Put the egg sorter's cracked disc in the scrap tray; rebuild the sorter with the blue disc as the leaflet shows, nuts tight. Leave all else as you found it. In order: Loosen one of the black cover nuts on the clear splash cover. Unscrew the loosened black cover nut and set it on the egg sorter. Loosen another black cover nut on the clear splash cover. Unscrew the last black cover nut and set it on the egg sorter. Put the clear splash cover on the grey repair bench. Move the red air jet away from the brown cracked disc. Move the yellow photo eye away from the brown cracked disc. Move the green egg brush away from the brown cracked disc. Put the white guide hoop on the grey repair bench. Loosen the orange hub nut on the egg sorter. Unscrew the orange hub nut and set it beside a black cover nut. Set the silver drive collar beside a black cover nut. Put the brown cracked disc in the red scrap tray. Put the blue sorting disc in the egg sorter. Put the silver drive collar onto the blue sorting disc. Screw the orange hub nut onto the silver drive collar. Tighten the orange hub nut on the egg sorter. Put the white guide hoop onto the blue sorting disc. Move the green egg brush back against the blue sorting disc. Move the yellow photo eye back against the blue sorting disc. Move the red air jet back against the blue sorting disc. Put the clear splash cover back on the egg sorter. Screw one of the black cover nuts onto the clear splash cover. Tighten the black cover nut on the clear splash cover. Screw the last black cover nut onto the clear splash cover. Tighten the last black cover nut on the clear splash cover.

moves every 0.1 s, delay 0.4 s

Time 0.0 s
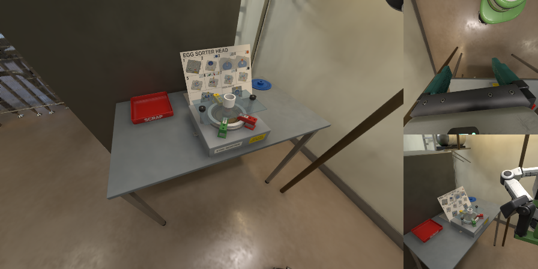C549 R652535279500600500415500447094e574492313

hold
R500498500
R500492500e500493500
R500485500e500484500
R500478499e500478500
R500474499e500476499
R500474500e500477499
R500477500e500478500
R500478500e500478500
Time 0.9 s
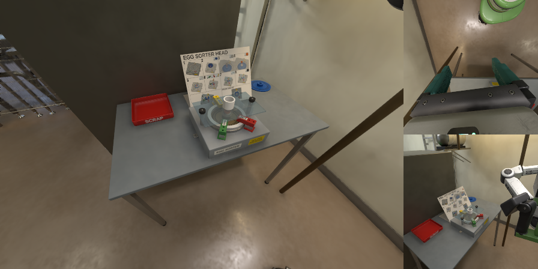C548 R652535280500600500414500449094e575493316

R500478500e500478500
R500478500e500479500
R500479500e500479500
R500479500e500479500
R500479500e500479500
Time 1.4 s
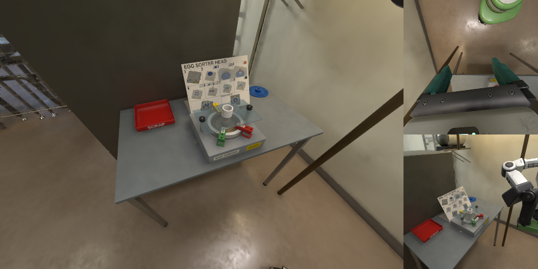C548 R653534282500600500415500447094e576493315

R500482499e500481501
R500489499e500486502
hold
hold
hold
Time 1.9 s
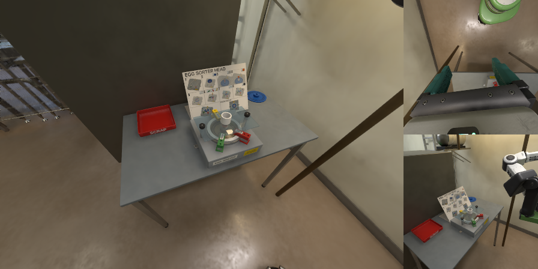C548 R653533280500600500414500449094e576491315

hold
hold
B501498500
B507490500
B516477500
B524466500
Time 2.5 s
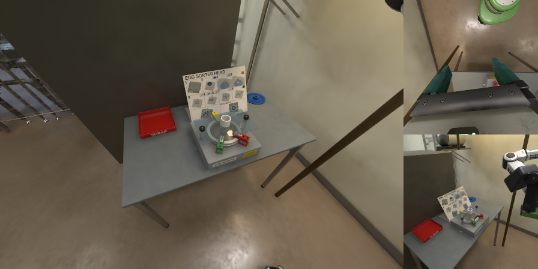C548 R654535281500600500414500449094e578492317

B529460500
B530458500
B529460500
B524466500
B516477500
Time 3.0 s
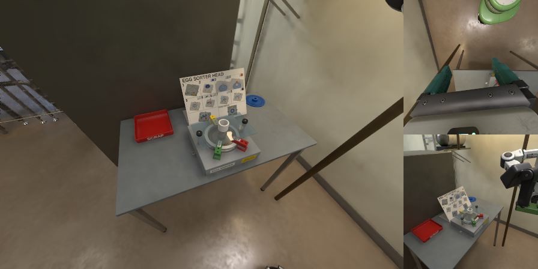C548 R655536281500600500415500448094e578492316

hold
hold
hold
hold
hold
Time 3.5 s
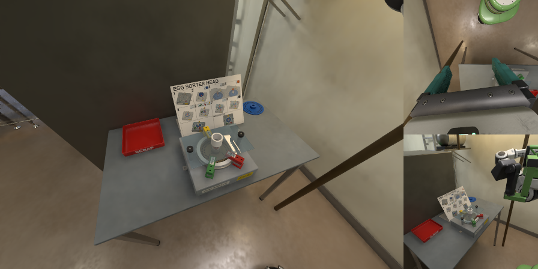C549 R654536280500600500414500449094e577492315

hold
hold
R495501503500501500460
R489503507500502500460
R478510515500503500460
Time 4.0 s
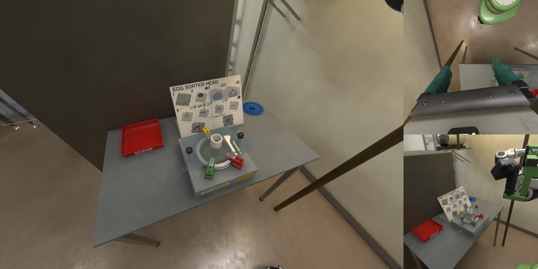C548 R654535279500600500414500449094e577492315

R468516522500505500500
R460521526500506500460
R458524527500506500460
R457525528500506500468
R457525528500507501500e450517501
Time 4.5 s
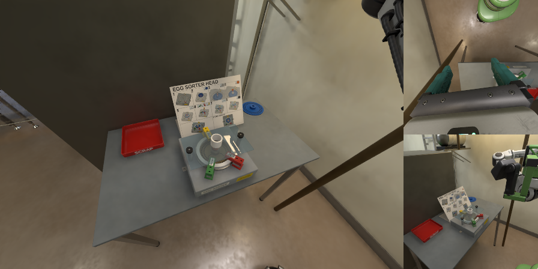C548 R647538284500600500412500452086e572494317

R458525528500507501500e448510496
R458525528500507500500e449514493
R458525528500506500500e450522492
R457525528500506500500e453528490
R458525528500507500500
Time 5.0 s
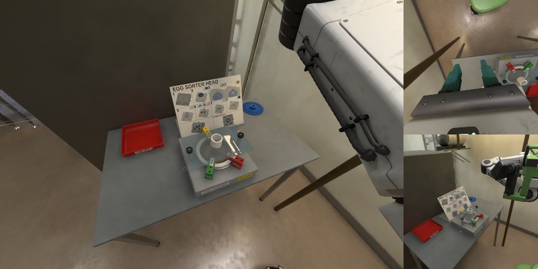C548 R625551299500600500407500463041e546505322

R458526528500507500500
R458526527501506501500
R458525527501506501500
R458525528501507500500
R458526528500507500500
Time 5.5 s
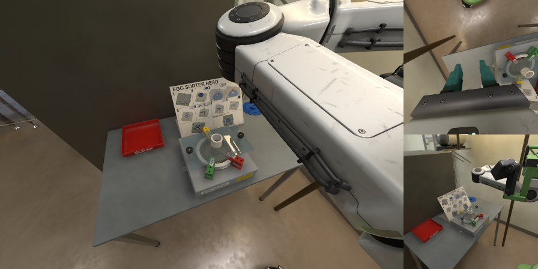C548 R603565314501600499403501475040e520517317

R458526528500506500500
R458526528501506501500
R458526528501506501500
R458526528500507500500
R458526528500507500500
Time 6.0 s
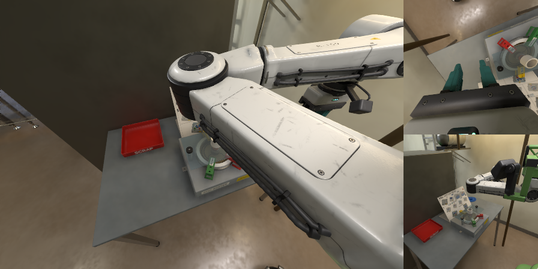C548 R581579329500600499401500486040e500530306

R460526527501506500500
R464524524501505500500
R470520520501505500500e494513490
R479515514500504501500
R487511509
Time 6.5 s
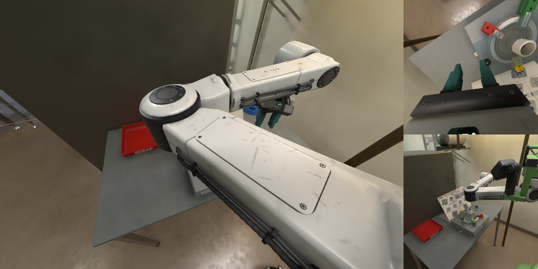C548 R559593344500600499400500498040e489539296

R494508505
R497506502501500500500
R500503500
hold
hold
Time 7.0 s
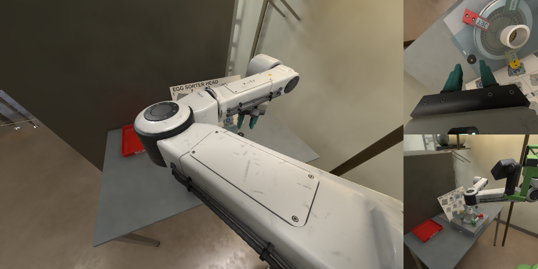C548 R546602352500600499400500505040e486544291

hold
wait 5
R501507503
R501515505
R501522505
R501524504
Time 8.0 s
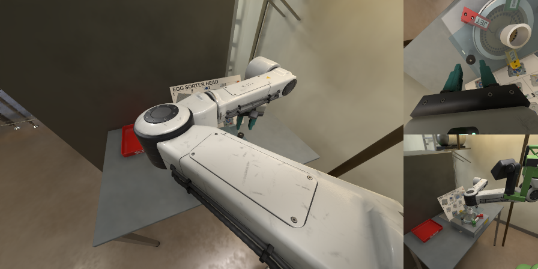C548 R546603352500600500400500505040e486545291

R501524502
R500521500
R500516499
R500512500
hold
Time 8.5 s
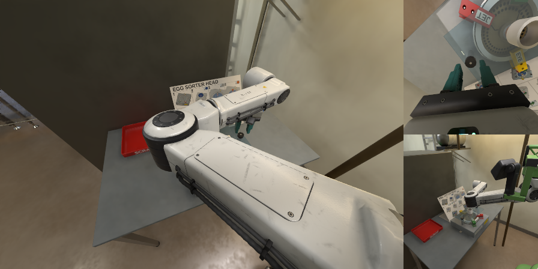C548 R547613355500600500400500505040e487549292

hold
hold
R500500499500500500460
hold
hold
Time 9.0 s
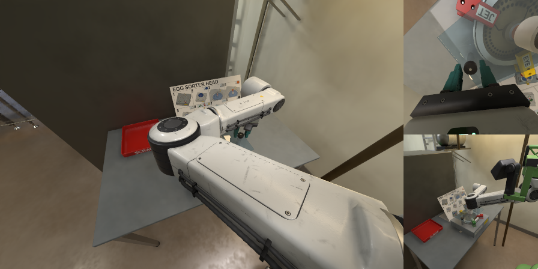C548 R547619355500600500400500505040e488553291

hold
hold
hold
hold
hold
R500499500500476500500e501508498
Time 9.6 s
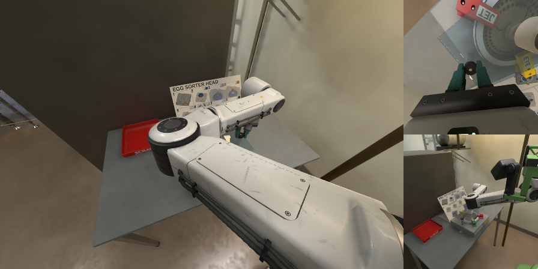C548 R547619354500600500400500505027e488553291

R500499500500451500500
R500499500500439500500e504519496
R500499500500438500500
R500499500499438500500e506520496
R500499500499439500500
R500499501499439500500
R500499501499438500500e509520497
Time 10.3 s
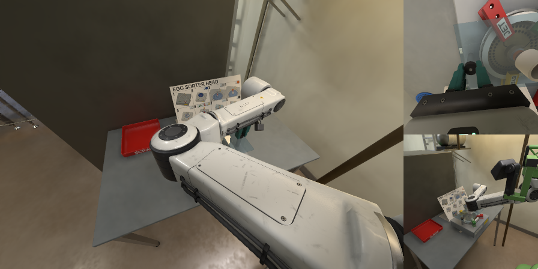C548 R547619354500600500413500451026e489558290

R500499501499438500500
R500499501499438500500e512522496
R500499501499439500500
R500499501499439500500
R500499501500438500500e515522497
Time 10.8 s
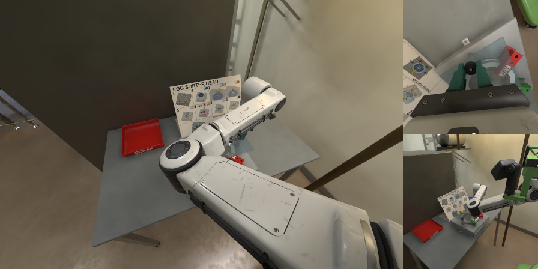C548 R546619354500600500507500400026e492568288

R500499501500438500500
R500499501500438500500
R500499501500438500500e520522497
R500499501500438500500
R500499501500439500500e514513499
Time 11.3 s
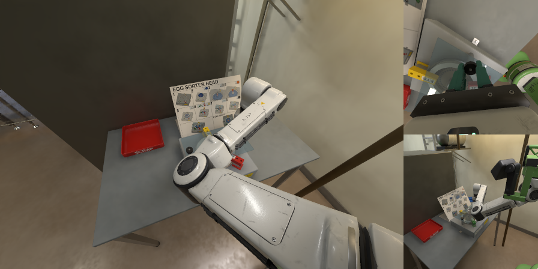C548 R547619354500600500593500462026e499580285

R500499501500439500500e505503500
R500499501500442500513e500499501
R499499501500463500500
R499500501500486500500
hold
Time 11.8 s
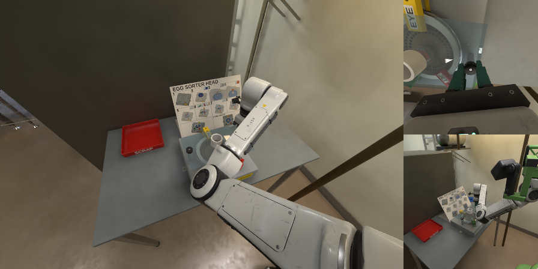C548 R547619354500600500574500567026e508590284

hold
R501499500
hold
hold
hold
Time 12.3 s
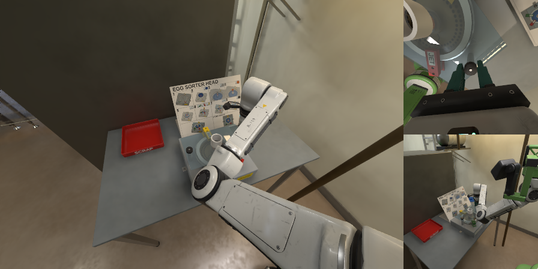C548 R546619355500600500527500596035e508590284

R501499500500524500500e472470505
R502500500500548500500e455446510
R498500498500557500500
R500500498500559499500
R500499499500559499500
R500499500500559500500
